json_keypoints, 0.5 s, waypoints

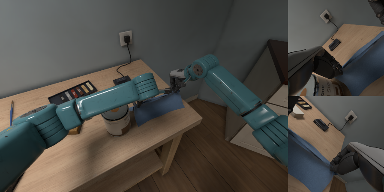R 635 -147 78, 4 2 -100, 90 44 5, 0, tips 14 35 125, 21 47 124, 5 46 125. L 543 31 79, 5 2 -100, -90 -44 -6, 0, tips 15 -34 125, 22 -47 125, 4 -46 125. Base. Head 0 45. Camera 136 0 526, 71 0 -70, 0 -100 0
{"right": {"points": [629.6, -148.8, 198.0, 625.8, -151.2, 77.6, 643.7, -142.4, 78.6], "thumb": [13.8, 35.1, 125.1], "index": [21.4, 46.5, 124.4], "middle": [4.6, 45.9, 125.0]}, "left": {"points": [536.6, 28.9, 198.5, 534.0, 26.8, 78.1, 551.9, 35.5, 79.2], "thumb": [15.5, -33.9, 125.3], "index": [21.9, -47.4, 124.7], "middle": [4.3, -46.3, 125.1]}, "base": [0.0, 0.0, 0.000], "head": [0.000, 0.783]}

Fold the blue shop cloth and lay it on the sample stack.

{"right": {"points": [624.7, -152.0, 281.8, 625.9, -151.9, 161.4, 644.0, -143.7, 163.3], "thumb": [18.9, 69.4, 109.4], "index": [18.1, 28.3, 114.6], "middle": [4.8, 35.9, 119.0]}, "left": {"points": [532.0, 26.8, 281.6, 533.4, 27.3, 161.2, 551.5, 35.6, 163.1], "thumb": [18.9, -68.1, 109.5], "index": [17.6, -27.0, 113.9], "middle": [4.9, -36.0, 119.5]}, "base": [0.0, 0.1, 0.000]}
